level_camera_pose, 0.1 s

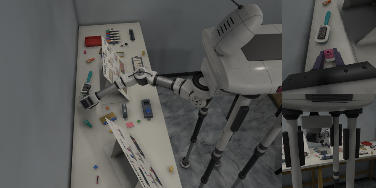R -344 1236 1107, -17 63 76, 98 0 21, 30. Base. Camera 1271, 1 74 68, 100 -1 0
R414809527483563576598500521030 B500500500

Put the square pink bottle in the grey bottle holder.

R414806526483563576598500521000
